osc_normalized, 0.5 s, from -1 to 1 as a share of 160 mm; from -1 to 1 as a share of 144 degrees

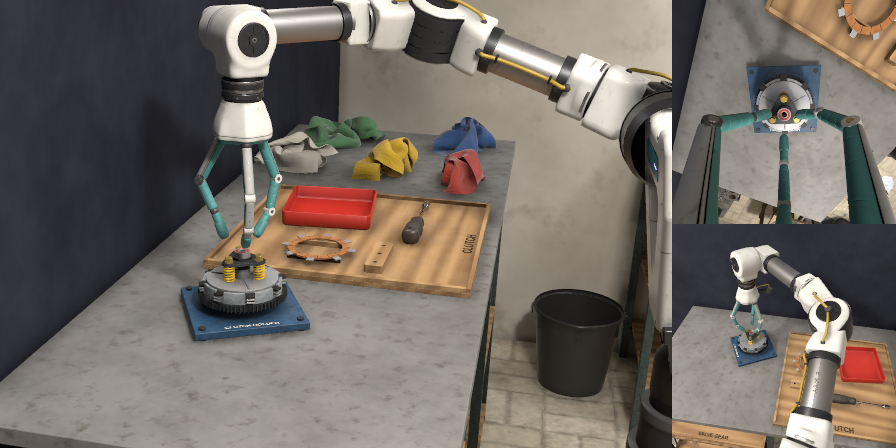R 661 10 131, 1 1 -100, -100 7 -1, 42, tips 0 -28 200, 23 14 199, -23 14 199. Base. Camera 274 1241 609, 18 -92 -34, -98 -20 2

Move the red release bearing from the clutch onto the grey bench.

[0.000, -0.009, -0.019, 0.000, 0.002, 0.000, 0.51, 0.000, 0.019, -0.003, -0.013, -0.010, 0.000, 0.013, -0.010, 0.000, 0.000, 0.000, 0.000]
